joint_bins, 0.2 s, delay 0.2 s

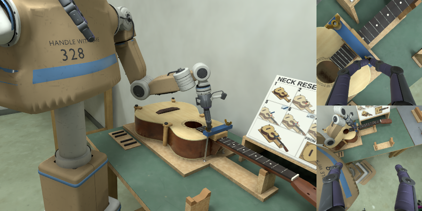R joints 125 48 -42 144 -83 46 -102, 232 -164 586, 32 46 -83, 69 -71 -13, 126, tips 0 -74 146, 0 74 147. L joints 14 9 -3 104 26 -105 87, 421 348 189, 24 4 -97, 33 -94 4, 1, tips 0 9 142, 0 -8 143. Torso joints 758. Base. Camera 579 -573 612, -37 86 -35, 91 41 4

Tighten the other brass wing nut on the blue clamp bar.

128 128 128 128 128 128 128 255 128 128 128 128 128 128 128 120 141 129 100 129 56 12 128 131 130 128 122 131 128 128 128 128
